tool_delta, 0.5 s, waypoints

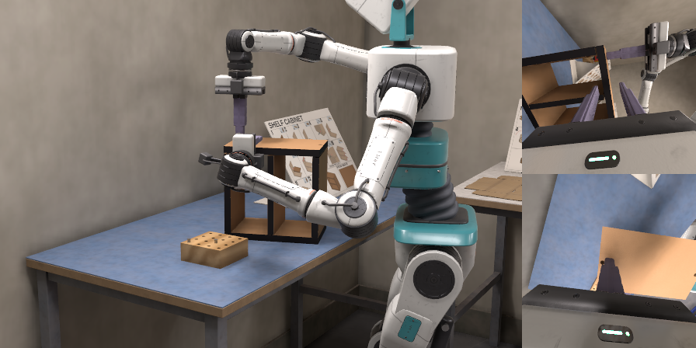R -57 339 2085, -1 100 0, 97 1 -23, 0. L -11 354 1959, 21 0 98, 0 -100 0, 50. Base. Camera 605, 0 21 98, 100 0 0

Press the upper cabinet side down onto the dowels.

R500500515499500500501 L503495497503501496470 B500500500
